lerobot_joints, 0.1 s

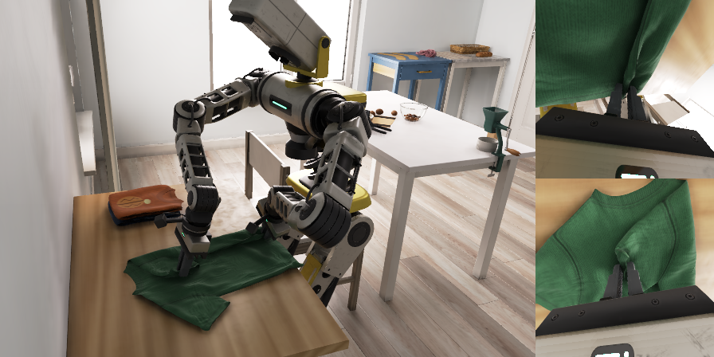R joints 82 -16 -116 64 -103 72 87, 436 107 29, 24 -13 -96, -2 -99 13, 11. L joints 62 45 -120 138 -146 41 111, 158 33 26, -11 -56 -82, 9 -83 55, 11. Torso joints 373. Base. Camera 713 1041 710, -44 -80 -41, -88 47 3
{"right_j1.pos": 81.8, "right_j2.pos": -15.9, "right_j3.pos": -115.6, "right_j4.pos": 64.4, "right_j5.pos": -102.9, "right_j6.pos": 71.6, "right_j7.pos": 87.3, "right_grip.pos": 10, "left_j1.pos": 62.0, "left_j2.pos": 44.5, "left_j3.pos": -119.9, "left_j4.pos": 137.8, "left_j5.pos": -145.6, "left_j6.pos": 41.5, "left_j7.pos": 111.2, "left_grip.pos": 10, "t1.pos": 372.7, "forward.pos": 0.0, "left.pos": 0.0, "turn_left.pos": 0.0}

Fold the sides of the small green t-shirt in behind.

{"right_j1.pos": 81.6, "right_j2.pos": -14.6, "right_j3.pos": -114.9, "right_j4.pos": 65.9, "right_j5.pos": -103.5, "right_j6.pos": 69.2, "right_j7.pos": 87.2, "right_grip.pos": 17, "left_j1.pos": 61.9, "left_j2.pos": 44.0, "left_j3.pos": -119.3, "left_j4.pos": 138.0, "left_j5.pos": -145.5, "left_j6.pos": 41.9, "left_j7.pos": 111.6, "left_grip.pos": 15, "t1.pos": 372.7, "forward.pos": 0.0, "left.pos": 0.0, "turn_left.pos": 0.0}
